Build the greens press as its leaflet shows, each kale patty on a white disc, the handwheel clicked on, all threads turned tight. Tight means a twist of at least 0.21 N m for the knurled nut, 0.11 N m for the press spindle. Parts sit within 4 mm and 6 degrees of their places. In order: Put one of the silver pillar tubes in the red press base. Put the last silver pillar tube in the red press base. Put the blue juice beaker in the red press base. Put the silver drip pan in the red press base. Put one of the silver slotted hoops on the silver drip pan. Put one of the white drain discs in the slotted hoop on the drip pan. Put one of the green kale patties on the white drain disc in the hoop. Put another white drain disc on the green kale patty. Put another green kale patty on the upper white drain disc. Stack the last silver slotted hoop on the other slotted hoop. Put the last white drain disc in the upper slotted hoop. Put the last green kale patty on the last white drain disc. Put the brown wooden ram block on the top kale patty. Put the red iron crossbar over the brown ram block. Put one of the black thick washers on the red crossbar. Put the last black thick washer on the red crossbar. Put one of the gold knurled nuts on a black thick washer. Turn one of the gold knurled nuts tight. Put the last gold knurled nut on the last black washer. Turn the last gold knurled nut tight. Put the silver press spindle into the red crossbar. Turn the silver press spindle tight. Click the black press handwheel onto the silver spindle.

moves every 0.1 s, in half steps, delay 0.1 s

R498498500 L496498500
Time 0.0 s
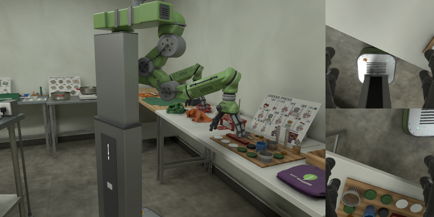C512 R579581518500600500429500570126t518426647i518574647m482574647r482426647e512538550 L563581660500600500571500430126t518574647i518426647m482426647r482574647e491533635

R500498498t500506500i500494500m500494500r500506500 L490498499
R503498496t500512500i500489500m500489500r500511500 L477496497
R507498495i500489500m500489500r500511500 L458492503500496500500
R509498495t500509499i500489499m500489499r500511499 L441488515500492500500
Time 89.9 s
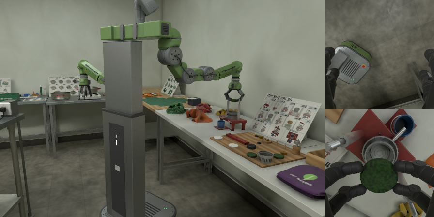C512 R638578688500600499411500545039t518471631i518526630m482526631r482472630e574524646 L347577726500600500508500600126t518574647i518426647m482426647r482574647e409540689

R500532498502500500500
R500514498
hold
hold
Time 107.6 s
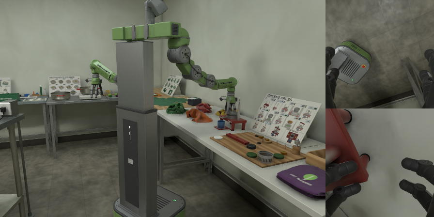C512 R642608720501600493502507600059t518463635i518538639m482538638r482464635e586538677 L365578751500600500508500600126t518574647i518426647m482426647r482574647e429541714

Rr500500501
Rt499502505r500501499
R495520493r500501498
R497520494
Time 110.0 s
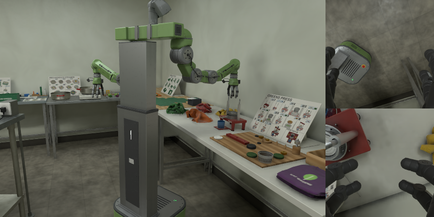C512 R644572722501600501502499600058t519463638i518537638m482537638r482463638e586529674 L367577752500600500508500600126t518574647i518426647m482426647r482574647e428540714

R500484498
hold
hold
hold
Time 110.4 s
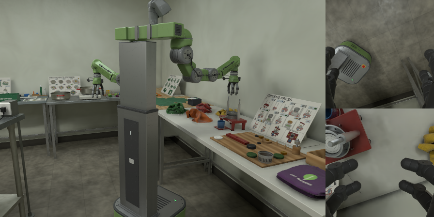C512 R644568722500600501502499600058t519463638i518537638m482537638r482463638e586526675 L367577752500600500508500600126t518574647i518426647m482426647r482574647e428540714

hold
hold
R502498496
hold
R500500496
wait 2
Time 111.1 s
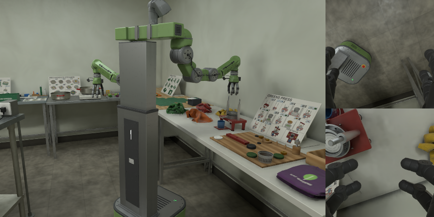C512 R645567722500600501502499600058t519463638i518537638m482537638r482463638e587526675 L367577752500600500508500600126t518574647i518426647m482426647r482574647e428540714

R500498484
R500498468
R499496446500502500500e490502469 Le500502500
R497496426500504500500
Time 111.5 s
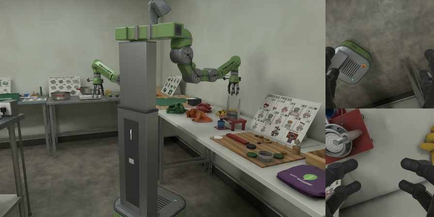C512 R645567719500600501502499600058t519463638i518537638m482537638r482463638e586527673 L367577752500600500508500600126t518574647i518426647m482426647r482574647e428540714

R498496402500506500500
R498498383500508502500
R498494371498510502500
R498496367498512502500
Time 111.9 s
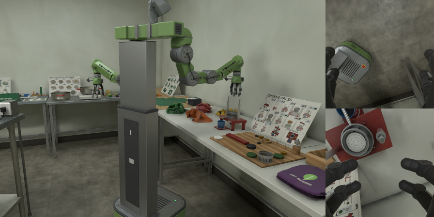C512 R644567701501600502506498600058t519463638i518537638m482537638r482463638e582530662 L366577752500600500508500600126t518574647i518426647m482426647r482574647e428541714

R500498365498512500500
R500500365498514500500
R498502365498514502500
R498506365498516502500
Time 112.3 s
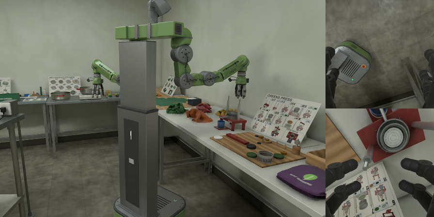C512 R645566673501600501514499599058t519463638i518537638m482537638r482463638e577531648 L367577752500600500508500600126t518574647i518426647m482426647r482574647e428541714

R498518365498516502500
R498532369498518500500
R498542371498518500500
R499546373498518500500
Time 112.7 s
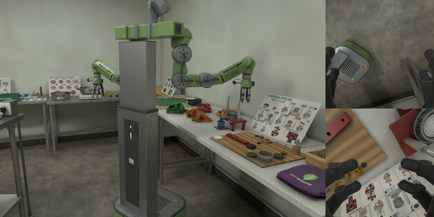C512 R644569647500600501526499597058t519463638i518537638m482537638r482463638e573534637 L367577752500600500508500600126t518574647i518426647m482426647r482574647e428541714

R495546374498518500500
R491546374498518500500
R485546375500518500500
R479544378500518500500
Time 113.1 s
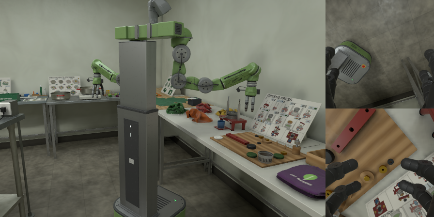C512 R644579621500600501538499593058t519463638i518537638m482537638r482463638e571541627 L367577752500600500508500600126t518574647i518426647m482426647r482574647e428541714

R473544378498518500500
R467544379498518500500
R463546382498518500500
R461546382498518500500
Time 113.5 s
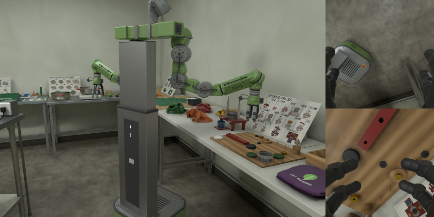C512 R639588595500600501549499587058t519463638i518537638m482537638r482463638e569546619 L367577752500600500508500600126t518574647i518426647m482426647r482574647e428541714

R462544384498516500500
R462544384498516498500
R461544382498516498500
R462544386498514500500
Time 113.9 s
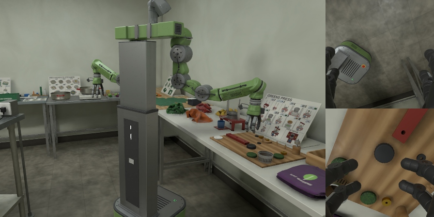C512 R631598571500600501560499580058t519463638i518537638m482537638r482463638e567550610 L367577752500600500508500600126t518574647i518426647m482426647r482574647e428541714

R465546397498512500500
R472550417498510500500
R483552446
R493554473498504498500
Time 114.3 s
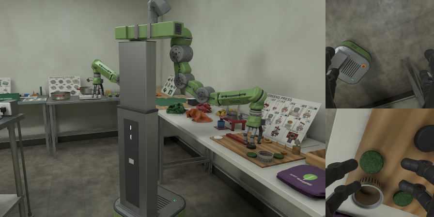C512 R624608549500600501567499575058t519463638i518537638m482537638r482463638e567551600 L367577751500600500508500600126t518574647i518426647m482426647r482574647e428541714

R497546492
R500530502
R500514502
hold
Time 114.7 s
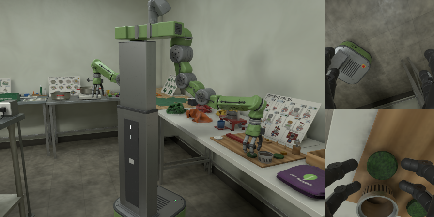C512 R623617546500600501568499573058t519463638i518537638m482537638r482463638e567553598 L367577751500600500508500600126t518574647i518426647m482426647r482574647e428541714

hold
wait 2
R500498502
R500498504
R498500504
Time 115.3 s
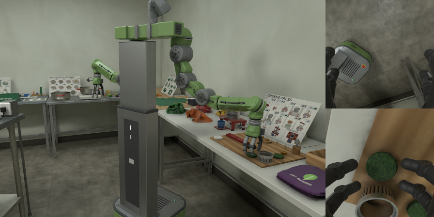C512 R623618546501600500568499573058t519463638i518537638m482537638r482463638e567553599 L367577751500600500508500600126t518574647i518426647m482426647r482574647e428541714

hold
hold
hold
R502524502500500502500t500504495i500495493m500496493r500505493
R504544502t500505493
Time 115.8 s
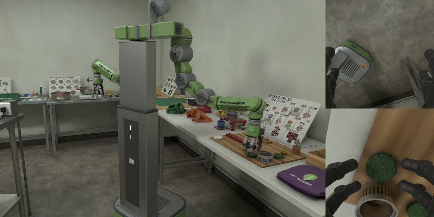C512 R623618546501600500568499573058t519463638i518537638m482537638r482463638e567554599 L367577751500600500508500600126t518574647i518426647m482426647r482574647e428541714

R502540502m500496494r500505494
R502522502i500496498m500495498r500504498
R500508500i500495499m500495499r500504499
Rt500501500r500505500
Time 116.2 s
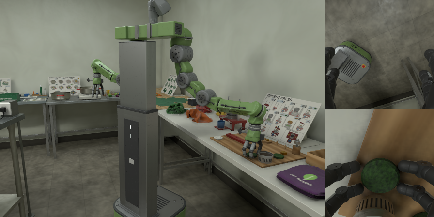C512 R624625546500600501568500573048t519468631i518532631m482532631r482469631e568555598 L367577751500600500508500600126t518574647i518426647m482426647r482574647e428541714

Rt500503500i500495500m500495500r500505500
Rt500504500i500499500m500495500r500501500
Rm500498500
Rt500505500i500501500m500501500
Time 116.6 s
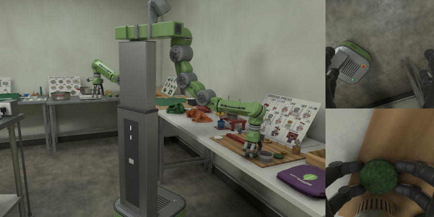C512 R624625546500600500568500573042t519470631i518528631m482527631r482472631e568555598 L367577751500600500508500600126t518574647i518426647m482426647r482574647e428541714

Rt500502499i500497499m500498499r500503499
Ri500495498m500495498r500505498
R500498502
R500488500t500502499r500504499
R500474500i500497499m500497499
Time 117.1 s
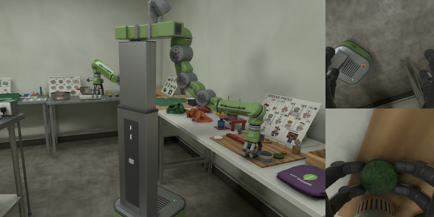C512 R624625546500600500568500573039t519471631i518527630m482526630r482472630e568555598 L367577751500600500508500600126t518574647i518426647m482426647r482574647e428541714

R500450500
R500432504500498500500
R504422516500494500500
R508424533500488500500
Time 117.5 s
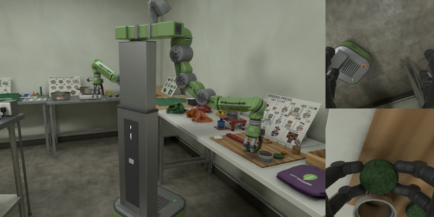C512 R624616546500600500568500574039t519472630i518527630m482526630r482472630e567553599 L367577751500600500508500600126t518574647i518426647m482426647r482574647e429541714

R518434564500478502500
R525450592500468502500
R532456613502462502500
R535458621502458502500
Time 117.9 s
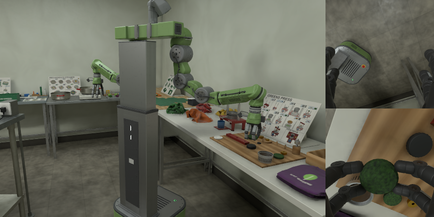C512 R627603558500600499556500583039t519472630i518527630m482526630r482473631e567552605 L366577751500600500508500600126t518574647i518426647m482426647r482574647e429541714

R535456623502454500500
R535456625502452500500
R535456623500452502500
R535456623500452502500
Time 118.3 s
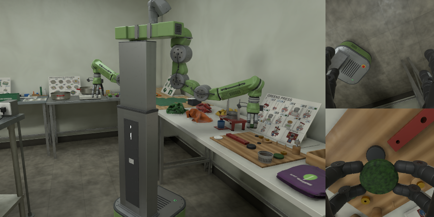C512 R634594583500600500528500596039t519472630i518527630m482526630r482473631e566550615 L367577752500600500508500600126t518574647i518426647m482426647r482574647e429541714

R533458623502452500500
R529456623502452500500
R523456624502454502500
R517456625502454502500
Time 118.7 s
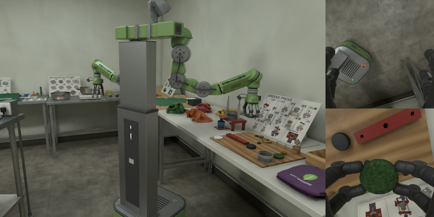C512 R640585609500600499494501600039t519472630i518527630m482526630r482473631e568545624 L367577752500600500508500600126t518574647i518426647m482426647r482574647e429541714

R509456626502452500500
R503456625502452500500
R497456623502454500500
R493456624502452500500
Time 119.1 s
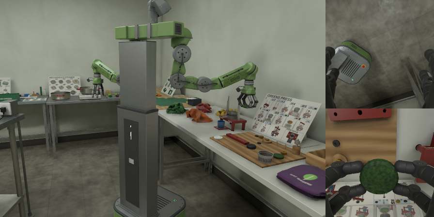C512 R642576635500600499461501592039t519472630i518527630m482526630r482473631e570538633 L367577752500600500508500600126t518574647i518426647m482426647r482574647e429541714

R489460624502452500500
R487466626502454500500
R487480626502454500500
R488494620502456500500
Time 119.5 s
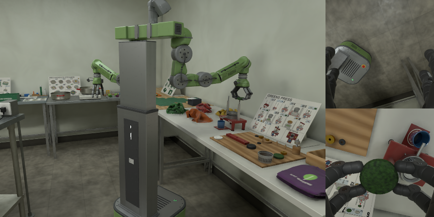C512 R640568661500600499433501574039t519472630i518527630m482526630r482473631e571531642 L367577752500600500508500600126t518574647i518426647m482426647r482574647e429541714

R491514604502462502500e507488541 Le500502500
R492532586502470502500
R495546557502480500500
R496554531502488498500
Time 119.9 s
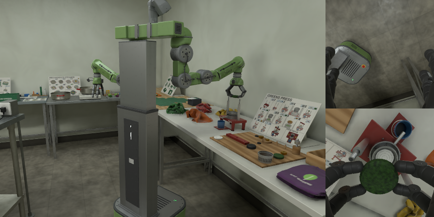C512 R638570684499600499415500553039t519472630i518527630m482526630r482473631e572529651 L367577752500600500508500600126t518574647i518426647m482426647r482574647e428541714

R497546512502494498500
R498532502
R500514498
hold
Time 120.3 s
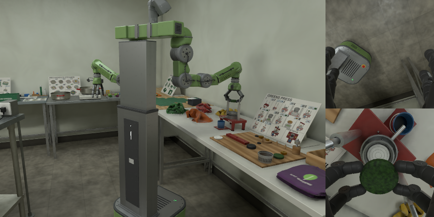C512 R637579689500600499412500547039t519472630i518527630m482526630r482473631e572535653 L367577752500600500508500600126t518574647i518426647m482426647r482574647e428541714

hold
R500500498
hold
R500506496
R500518496
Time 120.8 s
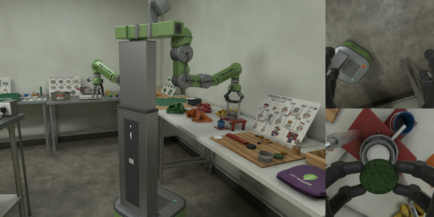C512 R637580689500600500412500548039t519472630i518527630m482526630r482473631e572536653 L367577752500600500508500600126t518574647i518426647m482426647r482574647e428541714

R500538496
R500556496
R500562496
R500558498
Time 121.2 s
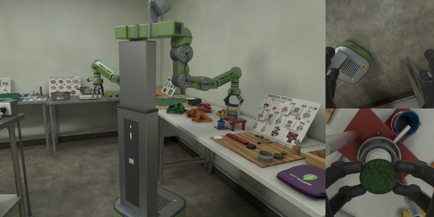C512 R637589688500600500412500548039t519472630i518527630m482526630r482473631e571540653 L367577752500600500508500600126t518574647i518426647m482426647r482574647e428541714

R500546498
R500532498
R500518496
hold
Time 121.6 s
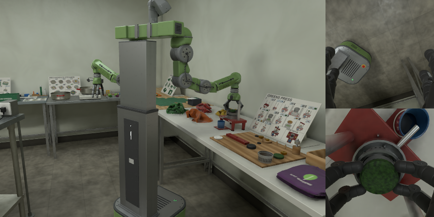C512 R638598688500600500412500548039t519472630i518527630m482526630r482473631e571545652 L367577752500600500508500600126t518574647i518426647m482426647r482574647e428541714

hold
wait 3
R500498496
hold
hold
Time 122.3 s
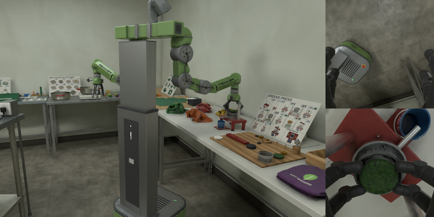C512 R638598688500600500412500548039t519472630i518527630m482526630r482473631e570545652 L367577752500600500508500600126t518574647i518426647m482426647r482574647e428541714

hold
R500498498t500501500i500499500m500498500r500502500
R500496498t500499500i500499500m500499500r500501500
R500494498i500501500m500501500r500499500
R500492498t500498500i500502500m500502500r500498500
R500488498t500498500i500503500m500503500r500497500
R500484498t500497500i500503500m500503500r500497500
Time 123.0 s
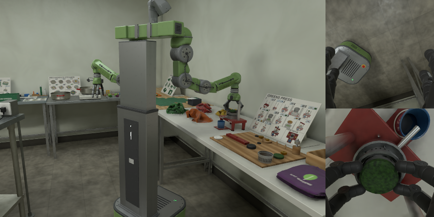C512 R638597688500600500412500548041t519470631i518528631m482527631r482471631e570545652 L367577752500600500508500600126t518574647i518426647m482426647r482574647e428541714

R498488496t500495504i500506504m500507504r500494504
R498494496
Rr500497503
hold
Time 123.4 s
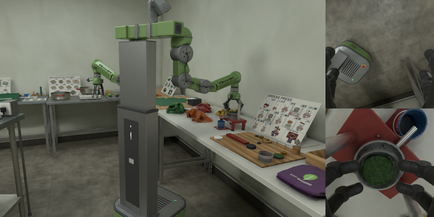C512 R637595688500600500412500548052t519466634i518533633m482533634r482466634e570544652 L367577752500600500508500600126t518574647i518426647m482426647r482574647e428541714

hold
Rt500496503i500505504m500506504r500495504
Rt500483511i500517511m500518511r500483511
Rt500474512i500528512m500528512r500472512
Rt499469508i500532508m500532508r500468508
Rt499476502i500524502m500523502r500477502
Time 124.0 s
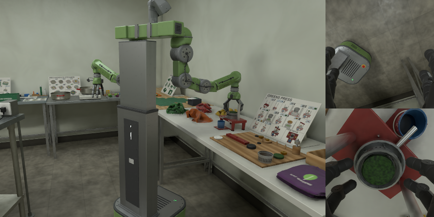C512 R637595688500600500412500548085t519450645i518550644m482551644r482449644e570544652 L367577752500600500508500600126t518574647i518426647m482426647r482574647e428541714

hold
hold
hold
R500486498t500505500i500497500m500497500r500503500
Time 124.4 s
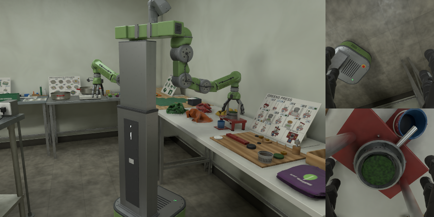C512 R637595688500600500412500548126t518426647i518574646m482574646r482426646e570544652 L367577752500600500508500600126t518574647i518426647m482426647r482574647e428541714

R500470498t500515500i500491500m500491500r500509500
R500444498t500513500i500487500m500488500r500512500
R500424496t500510500i500488500m500488500r500512500
R500404496t500505500i500488500m500488500r500511500
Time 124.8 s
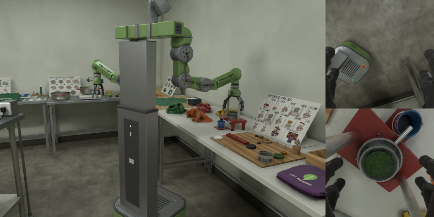C512 R638587688500600500412500548109t518439647i518564647m482564647r482436647e571542652 L367577752500600500508500600126t518574647i518426647m482426647r482574647e428541714

R501394490500502502500t500504500i500488500m500488500r500512500
R503404475500508502500t500504500i500488500m500489500r500512500
R507424457500514502500t500505500i500495500m500495500r500505500
R509456428500524500500t500507500i500496500m500496500r500504500
